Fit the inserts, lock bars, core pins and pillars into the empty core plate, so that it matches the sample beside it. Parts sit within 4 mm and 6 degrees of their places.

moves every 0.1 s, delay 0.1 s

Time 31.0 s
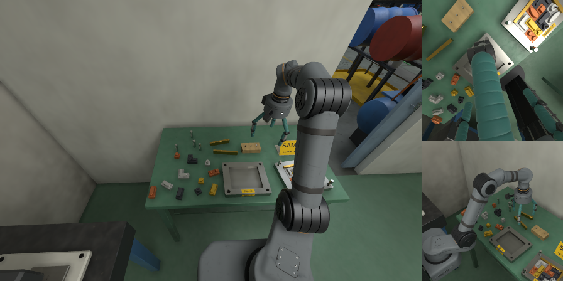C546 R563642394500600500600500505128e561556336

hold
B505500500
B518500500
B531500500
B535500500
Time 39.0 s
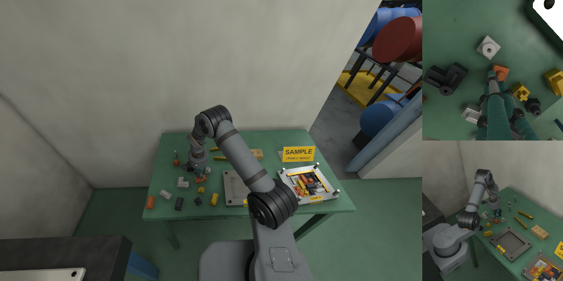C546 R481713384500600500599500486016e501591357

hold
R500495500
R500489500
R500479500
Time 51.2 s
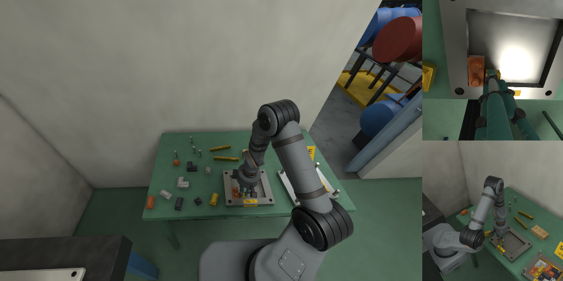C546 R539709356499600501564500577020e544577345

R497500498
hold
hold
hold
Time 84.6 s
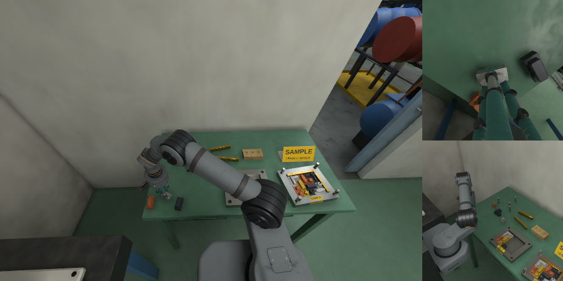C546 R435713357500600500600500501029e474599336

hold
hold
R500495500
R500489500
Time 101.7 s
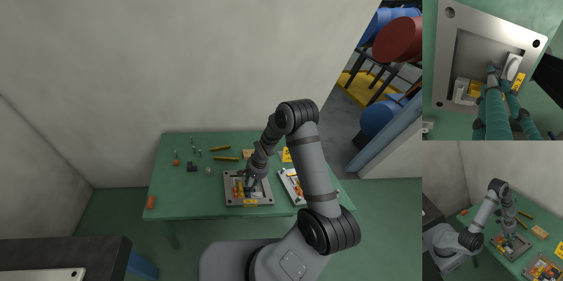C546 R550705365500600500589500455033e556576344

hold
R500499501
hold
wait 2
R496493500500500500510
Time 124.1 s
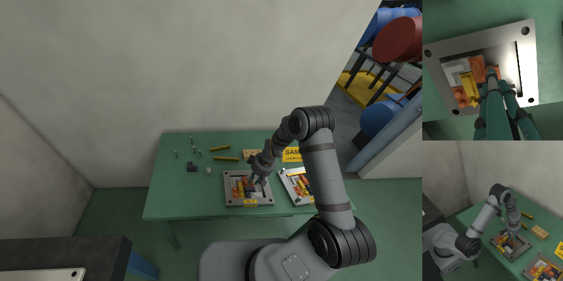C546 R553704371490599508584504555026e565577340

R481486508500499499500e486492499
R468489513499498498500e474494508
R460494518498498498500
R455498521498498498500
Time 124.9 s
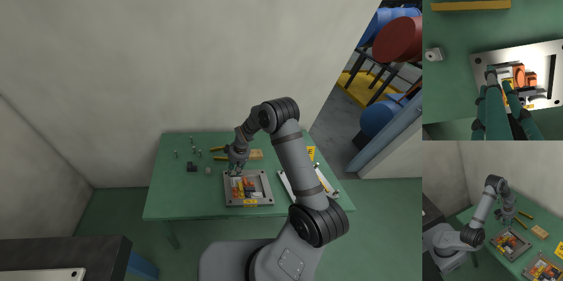C546 R525698383495600504581502559037e542577348

R455502520499497498500
R454503520499497498500
R456505519499497498500
R461509517499498498500
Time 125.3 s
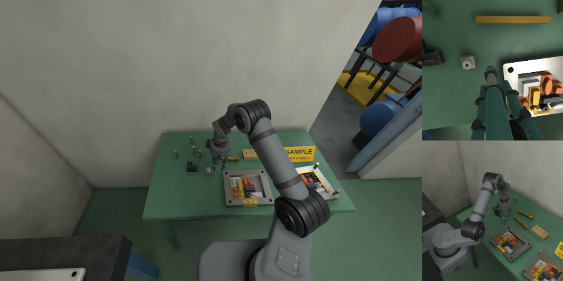C546 R504699391498600501578501562037e526584354

R475514511500499499500
R489518505501499500500
R498513501
R501505500
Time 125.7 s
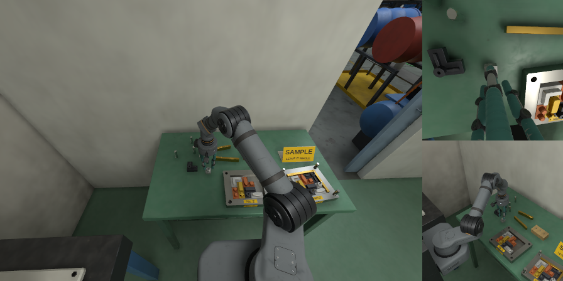C546 R493705396501600499577500564037e516593359

R501502500
hold
hold
hold
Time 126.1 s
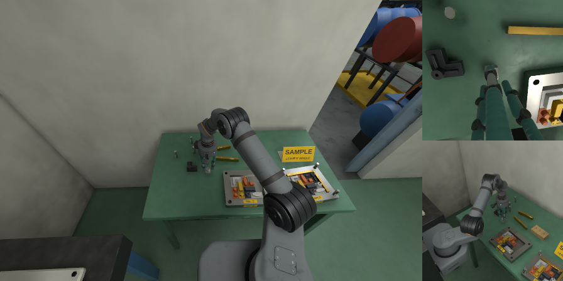C546 R493707396500600500577500564037e516593359

R499506500
R499513500
R499514500500499500500
R500510500
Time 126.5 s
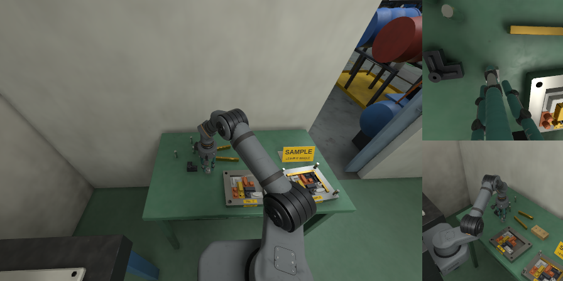C546 R492710396500600500577500564037e515596360

R500506500
R500503500
R500502500
hold
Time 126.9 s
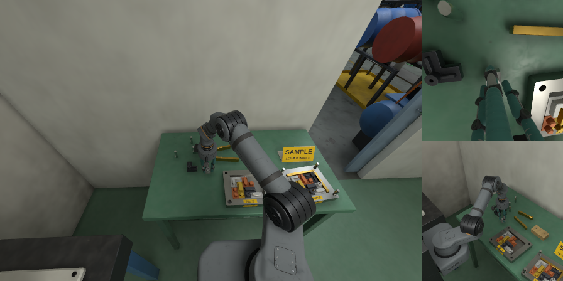C546 R492713396500600500576500565037e515598360

hold
hold
R500500500500500500473
hold
hold
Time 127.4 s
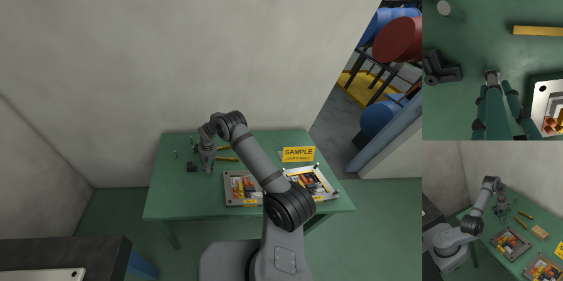C546 R492713396500600500576500565033e515598360

hold
hold
hold
hold
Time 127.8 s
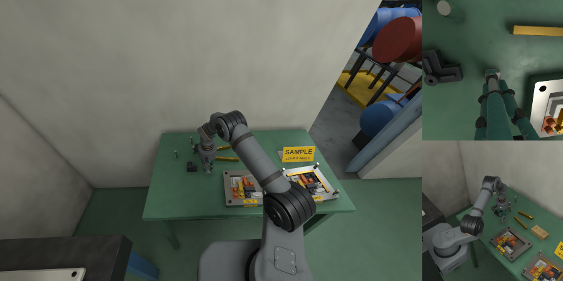C546 R492713396500600500576500565022e515598360

hold
hold
hold
R500495500
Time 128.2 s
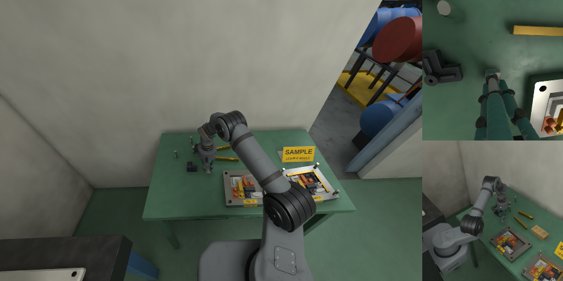C546 R492713396500600500576500565021e515598360

R500488500
R500477500
R503468498
R515467493
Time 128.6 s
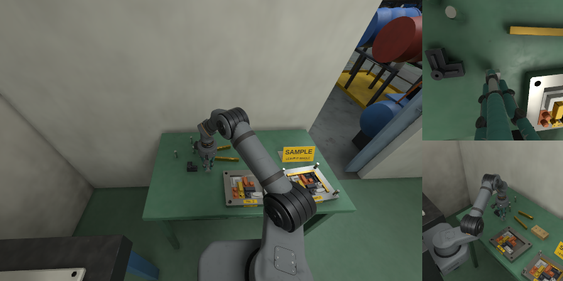C546 R492706396500600500576500565021e516594359

R529472486
R541481481499499500500
R547488479499498500500e536481485
R548492478
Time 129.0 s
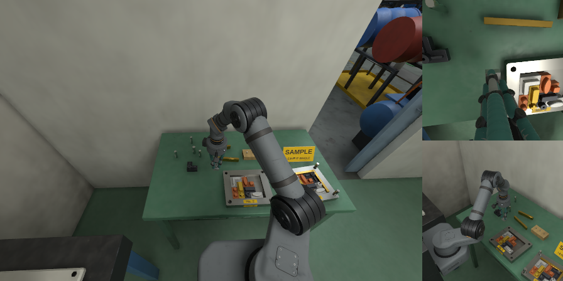C546 R506695390500600501575500566021e525581353

R549492477499499500500
R548492478499499500500
R548493478499498499500
R548493478
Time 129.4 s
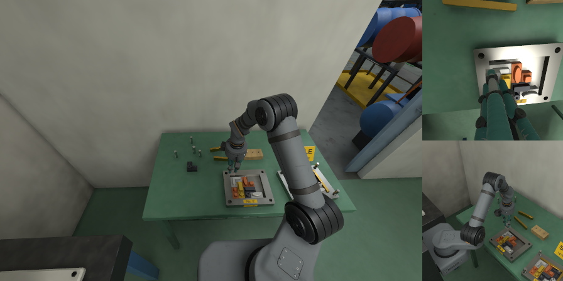C546 R528692381500600501574500567021e541573346

R549493477499499500500
R548494477499499500500
R548496478499499499500
R542505481499499499500
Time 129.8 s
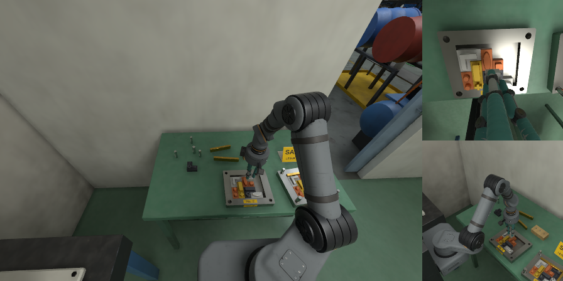C546 R550689371500600500573500569021e556567339

R533515485
R518521492
R506523497
R500520500
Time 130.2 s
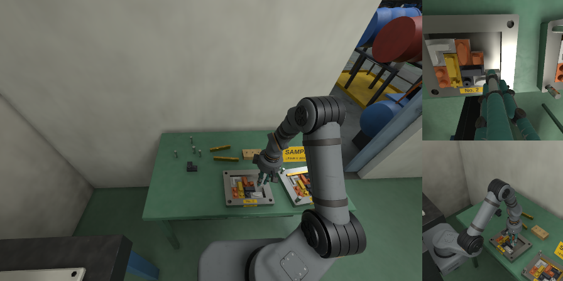C546 R562697365500600499572500569021e565569338

R499514500
R499508500
R500504500
R500502500
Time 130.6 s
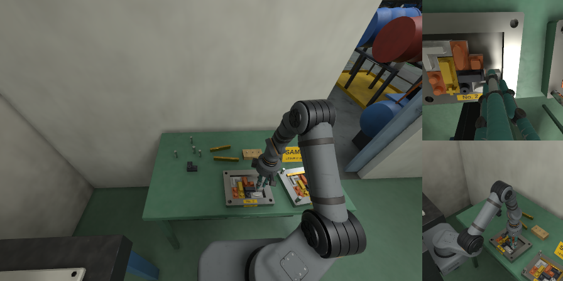C546 R562703365500600500572500569021e565574342

hold
hold
hold
R500504499500499500500
R500509499500498500500
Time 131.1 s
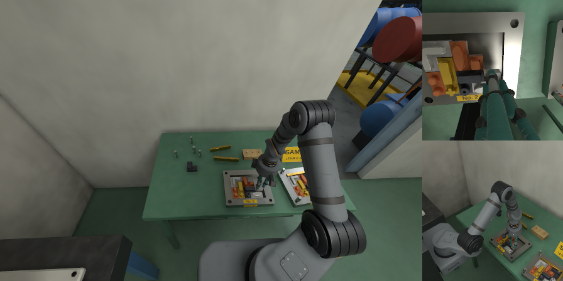C546 R562703365500600500572500569021e565575343

R500513500
R500514500
R499509499
R498503498
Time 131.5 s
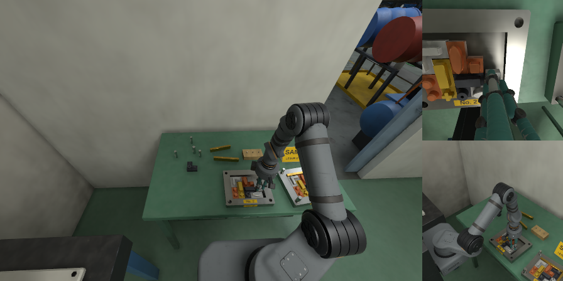C546 R562709365500600499571500571021e564579345

R498501498
R498500498
hold
hold
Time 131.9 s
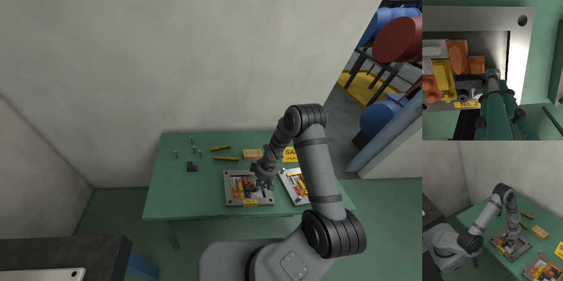C546 R561710364500600500571500571021e564580346

hold
R500500500500500500510
R500500500500500500504
R500498500
R500494499
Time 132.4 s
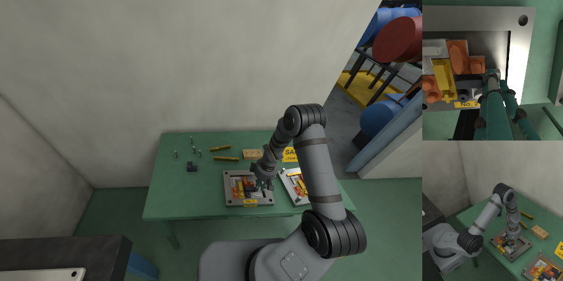C546 R561710364500600500571500571025e564580346

R500491499
R500488499
R500490499
hold
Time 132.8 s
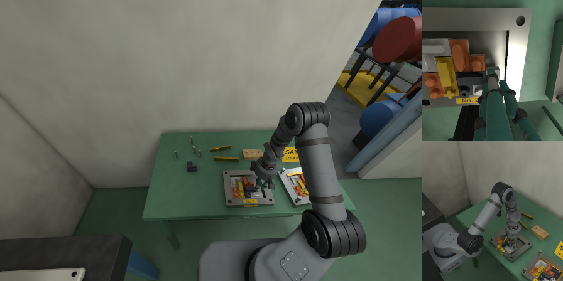C546 R561706364500600500571500570025e564577344

hold
R500500501
hold
R500495500500500500512
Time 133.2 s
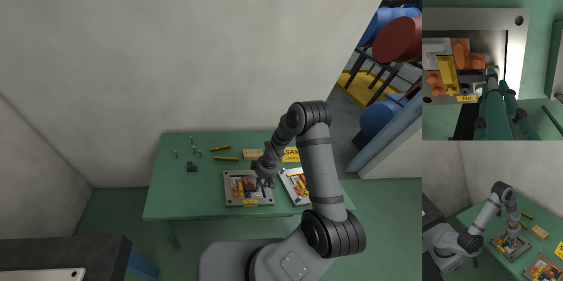C546 R561705364500600500571500571025e564576343

R500488500
R490486504500497500500
R474488510500492500500
R460492516500487500500e474500501
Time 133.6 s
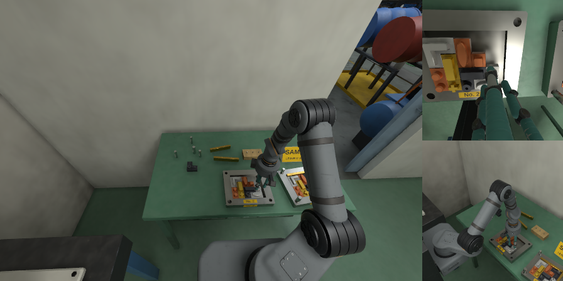C546 R559701365500600500570500572037e563573342

R453496519500485500500e469504505
R452499518500484500500
R452500518500484500500
R451500519500484501500
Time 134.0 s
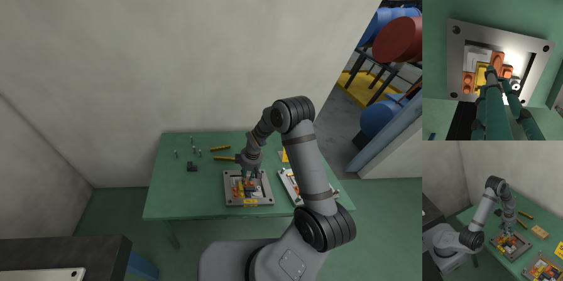C546 R540698372501600500552500585037e550573344

R451500519500485501500
R451500519500484500500
R451501519501484500500
R451501519501484501500
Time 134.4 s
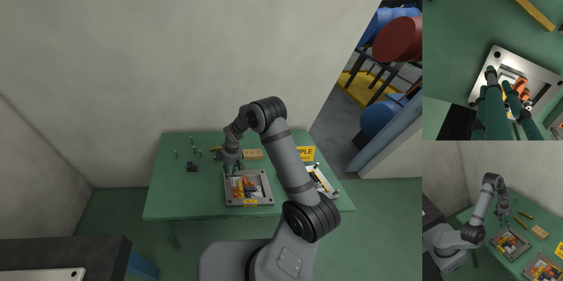C546 R518698380501600499530501595037e534578349

R451500519500484501500
R452500519500485500500
R452501519501485500500
R451501519501484501500
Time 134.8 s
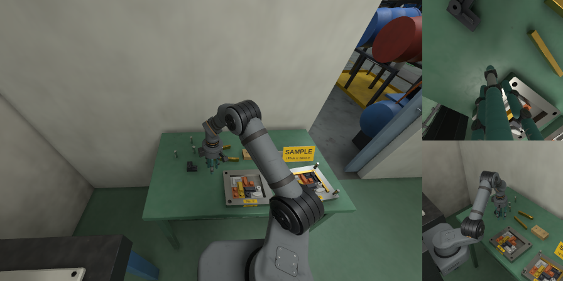C546 R496698389501600499506501600037e519584353

R452500519501484501500
R453502519501485501500
R453506518501485501500
R464512514501488500500
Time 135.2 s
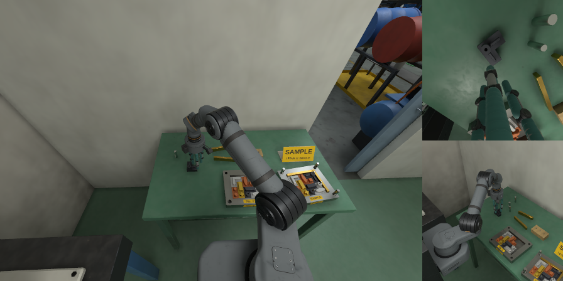C546 R474699397500600499482501598037e504593357

R481518508501494500500
R495517503
R500510501
R500503501
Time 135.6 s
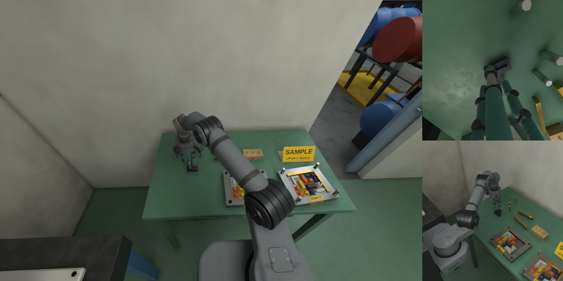C546 R465705400501600499471501596037e496604359

hold
R500501500
hold
hold
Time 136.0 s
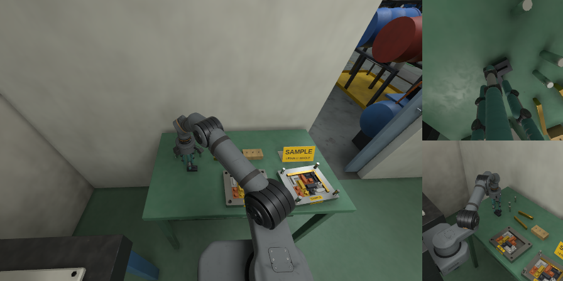C546 R464706401500600500471500596037e496604359

hold
R499506500
R499513500501499500500
R499514500
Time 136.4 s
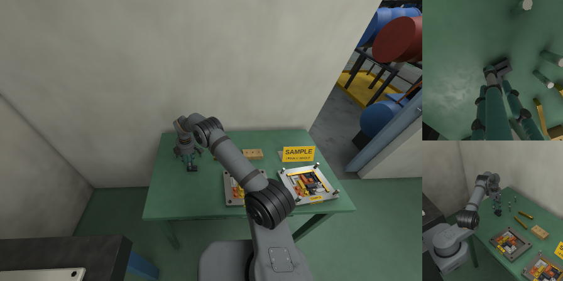C546 R464707401500600500471500596037e495605360

R499511500500500500500
R500507500
R500503500
hold
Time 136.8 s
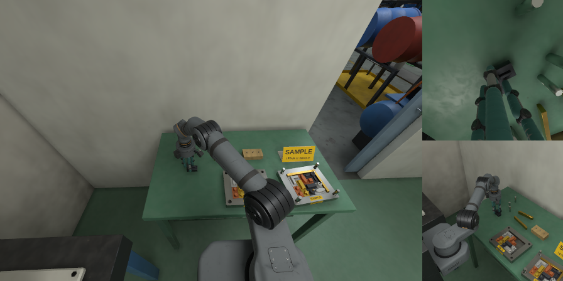C546 R464712400500600500470500595037e495608360

hold
R500500500500500500473
hold
hold
hold
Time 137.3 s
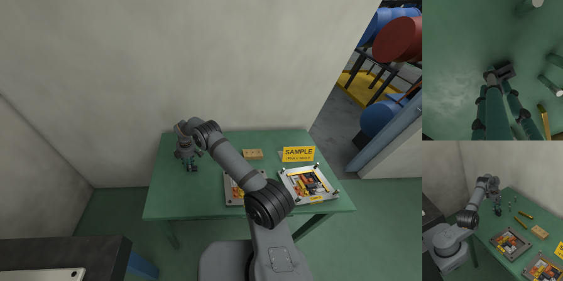C546 R464713400500600500470500595033e495608360

hold
hold
hold
hold
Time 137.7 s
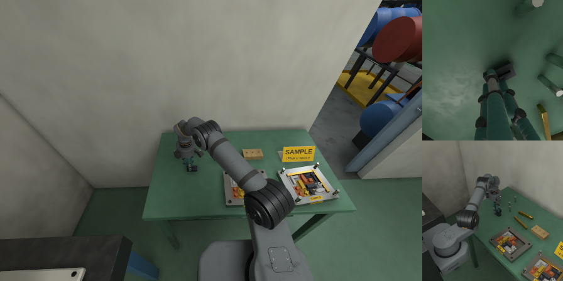C546 R464713400500600500470500595022e495608360

hold
hold
R500495500
R500489500
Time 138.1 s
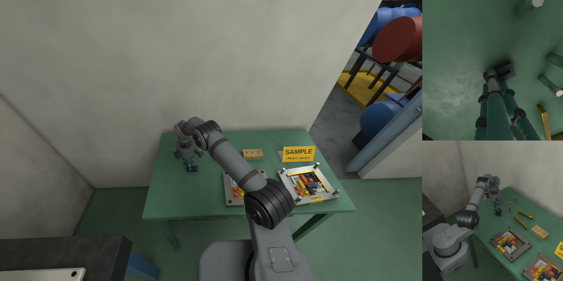C546 R464713400500600500470500595021e495608360

R501476500500502500500
R506468499500506500500
R521469496501519500500
R538478492500533500500e532471495
